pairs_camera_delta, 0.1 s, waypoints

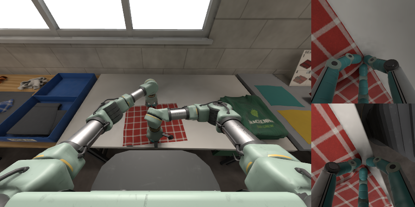R -3 234 633, 1 73 68, -80 41 -43, 13, tips 0 -13 146, 14 8 147, -12 8 146. L -33 7 829, -2 46 89, -10 -88 46, 9, tips 0 10 147, 12 -6 146, -12 -6 146. Base. Head 0 49. Camera 1466, 0 -66 -75

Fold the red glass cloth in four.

R: position x=-1 y=+0 z=+3 rotation rx=-0.2 ry=+0.5 rz=+0.0 grip=-8 thumb thumb_x=+0 thumb_y=+4 thumb_z=+1 index index_x=-5 index_y=-2 index_z=+0 middle middle_x=+3 middle_y=-2 middle_z=+1 | L: position x=-1 y=+4 z=+1 rotation rx=-0.1 ry=+0.0 rz=+0.0 grip=-8 thumb thumb_x=+0 thumb_y=-6 thumb_z=+0 index index_x=-4 index_y=+2 index_z=+1 middle middle_x=+3 middle_y=+1 middle_z=+0 | base forward=+0 left=-1 turn_left=+0.0 | head pan=+0.4 tilt=-0.1
